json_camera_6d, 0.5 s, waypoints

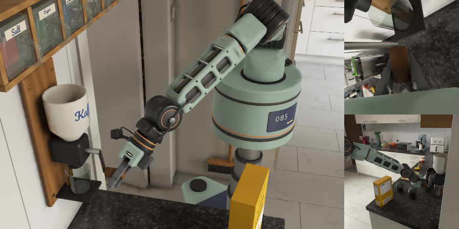R -155 185 1011, -58 82 4, 20 9 98, 26. Camera 1786, -1 -86 -52
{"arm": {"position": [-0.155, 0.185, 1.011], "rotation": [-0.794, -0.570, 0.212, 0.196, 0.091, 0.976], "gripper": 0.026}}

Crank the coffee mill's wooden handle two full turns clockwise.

{"arm": {"position": [-0.162, 0.197, 0.997], "rotation": [-0.796, -0.564, 0.219, 0.200, 0.096, 0.975], "gripper": 0.046}}
